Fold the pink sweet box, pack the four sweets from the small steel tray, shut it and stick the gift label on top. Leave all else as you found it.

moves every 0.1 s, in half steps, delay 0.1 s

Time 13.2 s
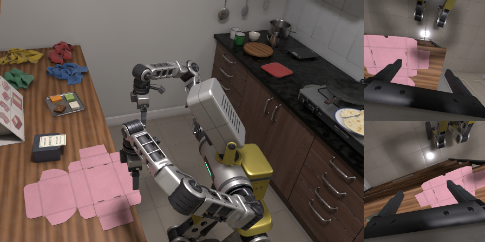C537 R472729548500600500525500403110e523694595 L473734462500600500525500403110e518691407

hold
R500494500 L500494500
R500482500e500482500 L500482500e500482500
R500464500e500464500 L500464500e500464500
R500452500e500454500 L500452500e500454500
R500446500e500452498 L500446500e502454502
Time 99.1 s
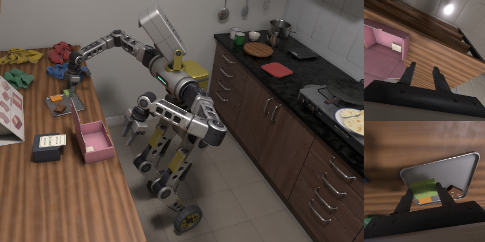C537 R358779659475596484552500415057e421715718 L459741519461592493548514413045e546706499

hold
R508462482e500486496
R521430460500502500500
R535438429
R548474407502504500500
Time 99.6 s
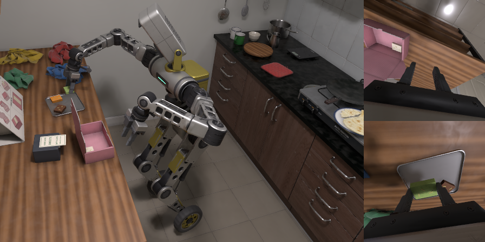C537 R362769651475596485551500414057e420711716 L459741519461592493548514413045e546706499

R552490395500504500500
R552492393
R554492393498502500500e459466431
R554492393500504500500
R554490395500504500500
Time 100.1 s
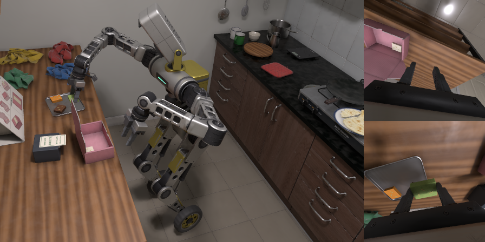C537 R376766622474596486548500412057e409704699 L459741519461592493548514413045e546706499

R554492395
R552494393498502500500
R552496393498504500500e480474398
R554500395500504498500
R554500395500504500500
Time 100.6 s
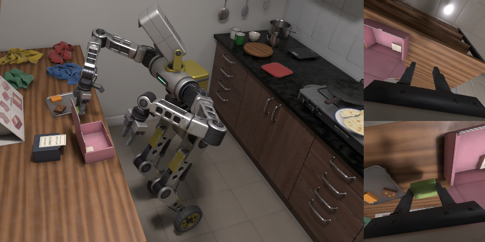C537 R390765594474596487545500411057e403698672 L459741519461592493548514413045e546706499

R554502393
R550506395498502500500
R538528409498502500500
R519554428
R503580458
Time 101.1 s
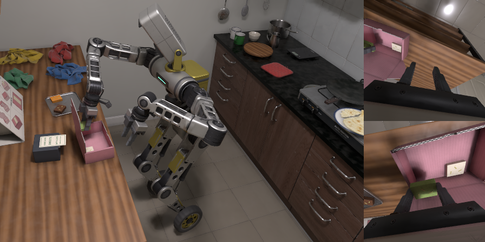C537 R402771569474596488543500410057e404701645 L459741519461592493548514413045e546706499

R494590484
R494574500e498534488
R498546502e500518492
R500520500500502500500
hold
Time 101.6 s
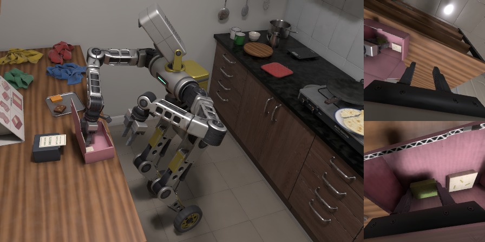C537 R401787567474596487543500410057e405709640 L459741519461592493548514413045e546706499

R498500502500500500500
hold
R500500500500500500513
R500500500
hold
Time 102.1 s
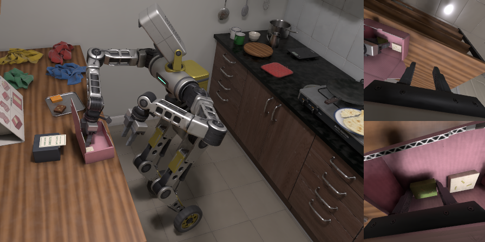C537 R401787567474596487543500410070e405709640 L459741519461592493548514413045e546706499

hold
R500490500
R504448502
R508404508
R505394534500506498500
R495412562500514496503
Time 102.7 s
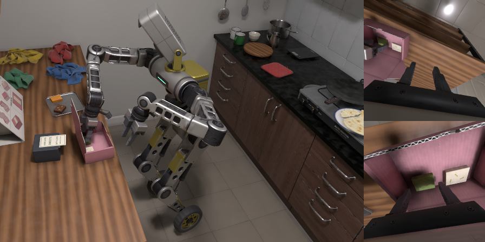C537 R402777568473596487543500410070e405703643 L459741519461592493548514413045e546706499

R482448592502520494500
R472480611502526494500
R462498617502530494500e496494602
R450504613502530494500
R432512599502528492500
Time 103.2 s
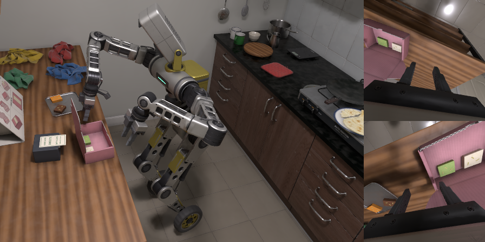C537 R395764594476597493522499402073e403696671 L459741519461592493548514413045e546706499

R414520586502528492500
R404522578502526494500
R401522576502526496500
R401522574502526496500e503518528
R401522572500526494500e502514516
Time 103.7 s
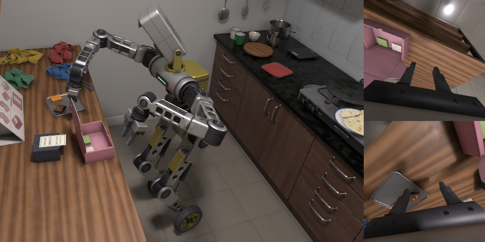C537 R371769617481598500497499400073e404703685 L459741519461592493548514413045e546706499

R409530564500524496500
R425536557500520496500
R455526533
R484508512500504500500
hold
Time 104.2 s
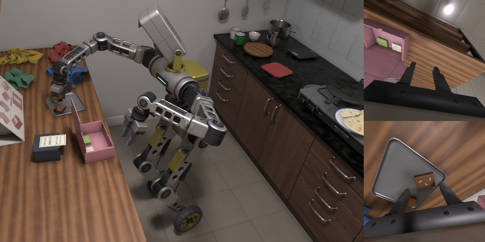C537 R353776630485599502481499402073e403707685 L458741520461592493548514413045e546706499

hold
hold
hold
R500530496
R498558494
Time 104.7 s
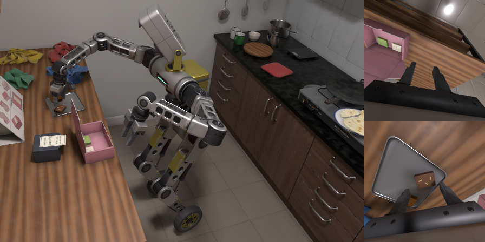C537 R353776630485599502480499402073e403707685 L459741519461592493548514413045e546706499

R498560496
R498540500
R500520500
hold
hold
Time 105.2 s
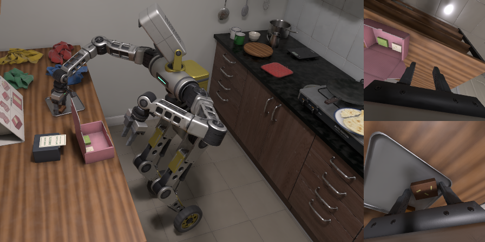C537 R352787629485599503481500402073e402712683 L459741519461592493548514413045e546706499

R500500500500500500481
hold
hold
hold
R500494500500500500496
R500468500
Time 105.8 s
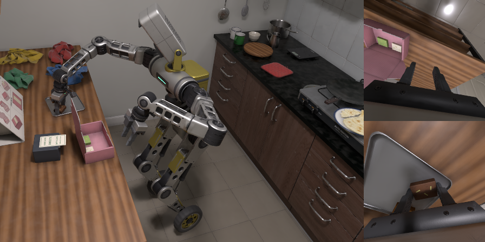C537 R352787629485599503481500402057e402712683 L459741519461592493548514413045e546706499

R500444500
R500456500
R500484500
hold
hold
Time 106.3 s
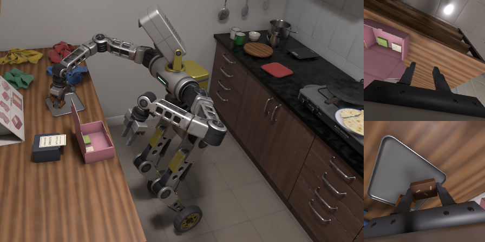C537 R352779629485599503481500402057e403709684 L458741519461592493548514413045e546706499

R516462488500496500500e504476502
R539428473500490500500
R567438453500482500500
R589472438502478500500
R597490430502476500500
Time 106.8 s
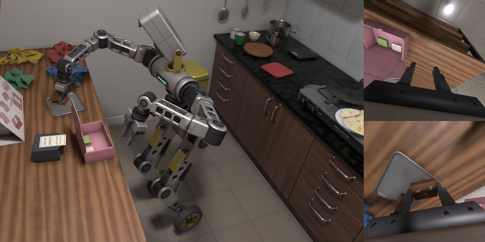C537 R363769622484599501490500401057e404703685 L459741519461592493548514413045e546706499

R599490428500474500500
R601488428498474498500e497480464
R599490428500474498500
R594492422500476500500
R588496416500476500500
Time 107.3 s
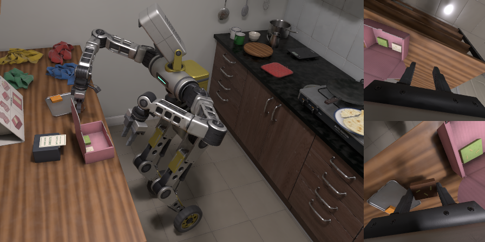C537 R392766601484599498515500401057e402698673 L459741519461592493548514413045e546706499

R578498405500478498500
R570500397500482498500e506492398
R564502395498484500500e514494394
R564502395498484500500e522498394
R564502395498482500500
